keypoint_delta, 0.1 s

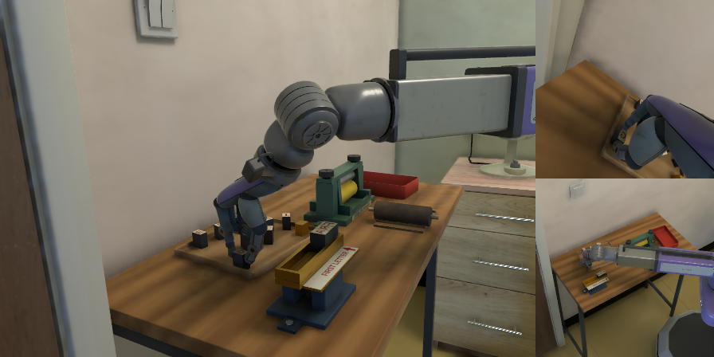R -50 253 586, 0 100 0, -77 0 64, 5, tips 15 31 122, 15 66 123, 7 36 87, -8 32 78, -18 32 70. Base. Camera 285, -1 24 97, 100 4 0

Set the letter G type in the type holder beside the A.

R500500500497499503505499497t501511496i502489498m500499497r500499497l502499496 B500500500
